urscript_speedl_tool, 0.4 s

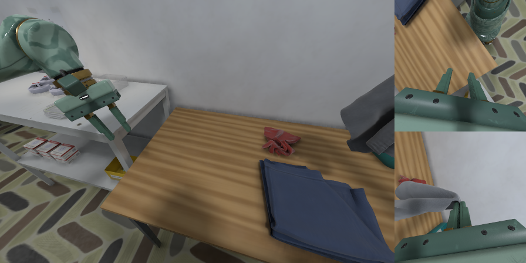R 494 -26 253, -2 39 92, 8 -92 39, 3. L -214 229 275, 33 94 -8, -86 27 -43, 37. Base. Head 0 40. Camera 1262, 0 64 77, 100 0 0

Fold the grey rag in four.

speedl(in_tool([0.048, -0.020, 0.061, 0.00, 0.27, 0.08]), a=5) # right
rq_move(248) # right
speedl(in_tool([0.000, 0.000, 0.000, 0.00, 0.00, 0.00]), a=5) # left
rq_move(169) # left
set_base([0.000, 0.000, 0.000])
set_head([0.00, 0.00])
